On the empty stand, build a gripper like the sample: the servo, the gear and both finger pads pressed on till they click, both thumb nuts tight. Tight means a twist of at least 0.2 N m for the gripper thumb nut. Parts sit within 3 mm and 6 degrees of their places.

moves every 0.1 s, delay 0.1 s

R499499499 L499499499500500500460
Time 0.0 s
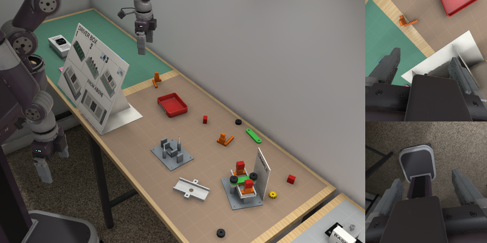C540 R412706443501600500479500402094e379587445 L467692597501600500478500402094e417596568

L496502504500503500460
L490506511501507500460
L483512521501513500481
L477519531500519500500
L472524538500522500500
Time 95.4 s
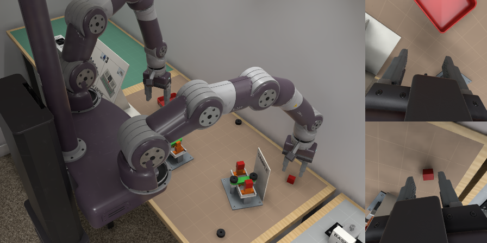C540 R599735470500600500591500459045e550634447 L480725554500600498594499466068e461605535

L491515538502485500500
L493511526502490500500
L495507516501494500500
L497503508
hold
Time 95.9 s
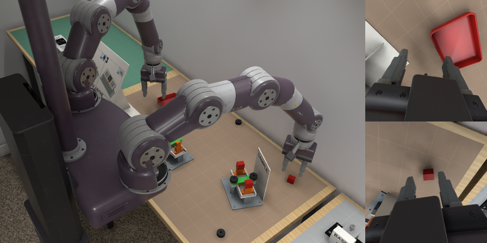C540 R599735471500600500591500459045e550634447 L476732570501600499599499486068e458612543

hold
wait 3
L500499499
hold
L500499499
hold
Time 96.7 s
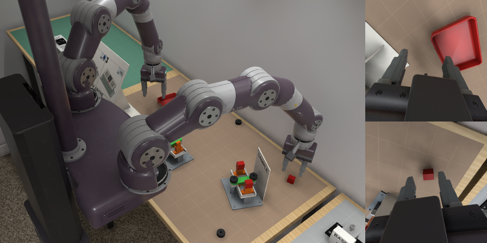C540 R599735470500600500591500459045e550634447 L476732570501600500599499486068e459612543

hold
R500502496500505500490
R501506493500509499500
R500511494500507499500
R499513497500503500500
R499513499
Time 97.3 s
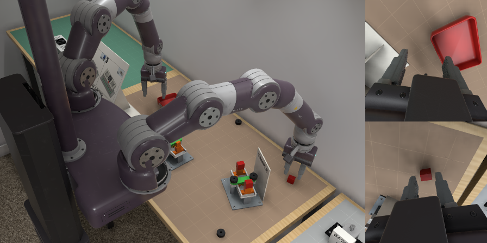C540 R599739469500600500587500451035e551638446 L476732570501600500599499486068e459612543

R500511500
R499509499
R499505499
R499502499
hold
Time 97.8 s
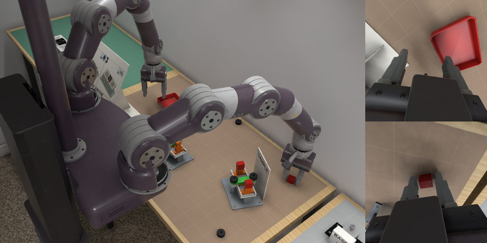C540 R599744469500600500587500450035e551641447 L476732570501600500599499486068e459612543

hold
R499499500500500500465
hold
hold
hold
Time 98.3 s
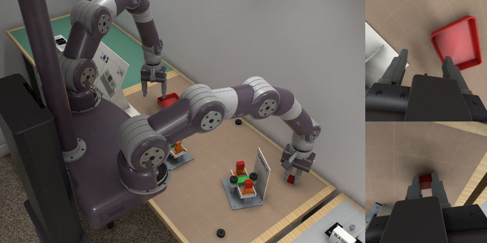C540 R599744469500600500587500450022e551642447 L476732570501600500599499486068e459612543

R499499499
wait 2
R499487499
R499474499
R496458500500499500500
R491446502500497500500
R484442503500494501500
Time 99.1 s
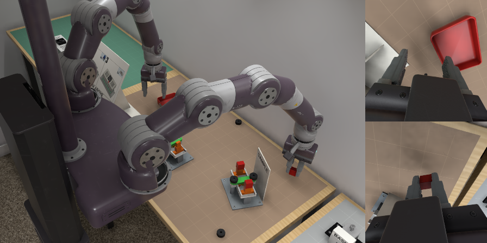C540 R598728469501600501588499452022e548627446 L476732570501600500599499486068e459612543

R476444505500492501500
R467449508499489501500
R459455509499486501500
R451465511500483501500
R446474512500481502500
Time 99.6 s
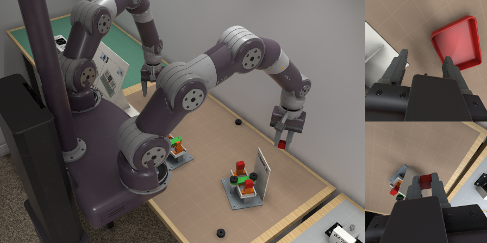C540 R579703473502600501596498473022e532602445 L476732570501600500599499486068e459612543

R442484513499480502500
R440491514500480501500
R440498513500479501500
R440503513500479502500
R440508513500479502500
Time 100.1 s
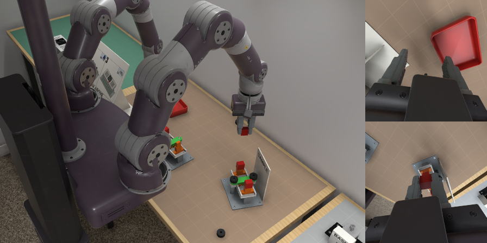C540 R548699481501600500599499510022e514591447 L476732570501600500599499486068e459612543

R440511513500480501500
R441515512500480501500
R443518512500480501500
R445520512501481501500
R448522511501482501500
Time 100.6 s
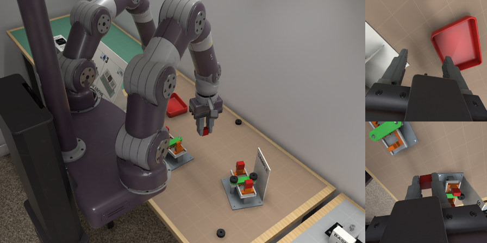C540 R518708488501600500589499545022e501592455 L476732570501600500599499486068e459612543

R457522508500485501500
R467520506500488501500
R479517503501493501500
R490513501501496501500
R496508499
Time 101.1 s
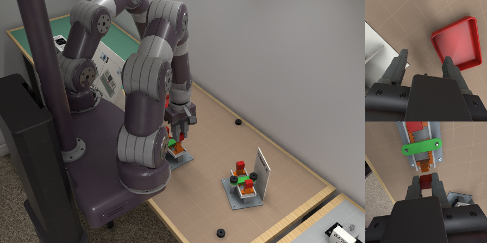C540 R503718491500600500580500560022e494598463 L476732570501600500599499486068e459612543

hold
hold
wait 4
R501500498
hold
hold
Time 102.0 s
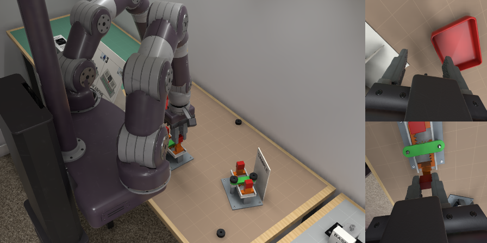C540 R503719491500600500579500561022e495599463 L476732570501600500599499486068e459612543

hold
R499499502
R498500505500501500500
R498501503
hold
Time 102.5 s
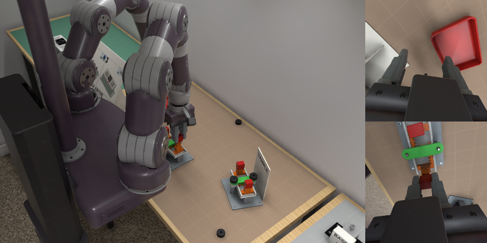C540 R502719493500600500580500560022e494599464 L476732570501600500599499486068e459612543

R500501498
R500503498
R500504499
R500503499
hold
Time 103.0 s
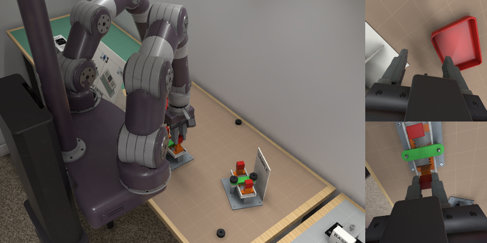C540 R502721493500600500580500560022e495600465 L476732570501600500599499486068e459612543

hold
R500507498
R500512498
R500514498
R500509500
R499503499
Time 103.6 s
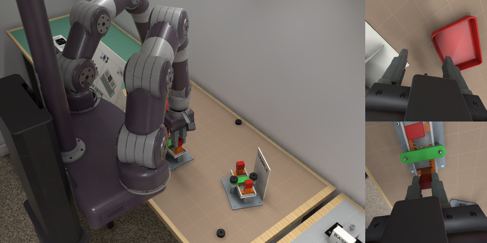C540 R502725493500600500580500560022e495604468 L476732570501600500599499486068e459612543

R499502498
hold
hold
hold
R500503498
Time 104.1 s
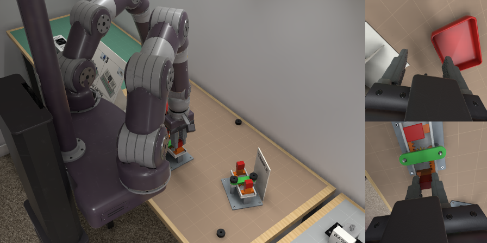C540 R502726493500600500580500560022e495604468 L476732570501600500599499486068e459612543

R500504498
hold
hold
R500501498
R500498498
R500497498
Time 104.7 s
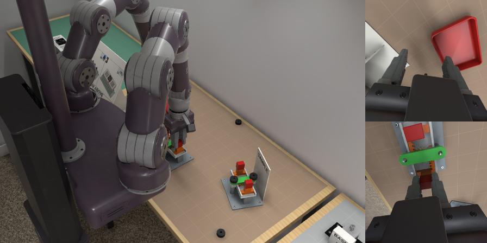C540 R502726493500600500580500560022e495604468 L476732570501600500599499486068e459612543

R499497498
hold
hold
hold
R500499499
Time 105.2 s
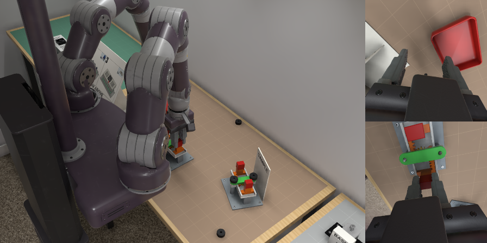C540 R502725493500600500580500560022e495603468 L476732570501600500599499486068e459612543

hold
R500501498
R500502498500500500514
R500501499500500500510
R500500499
